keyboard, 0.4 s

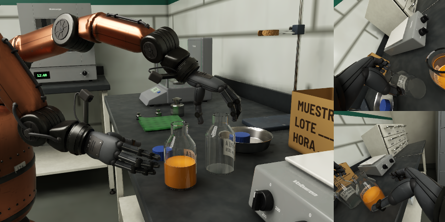R -50 219 565, 85 35 40, 43 0 -91, 81, tips 13 -11 103, 18 89 104, 3 90 105, -11 90 102. L 109 179 657, 19 98 -3, -89 19 41, 67, tips 13 0 104, 18 -79 105, 4 -79 105, -10 -79 102. Camera 310, -1 24 97, 100 3 0

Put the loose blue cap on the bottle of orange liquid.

L> r2 w1
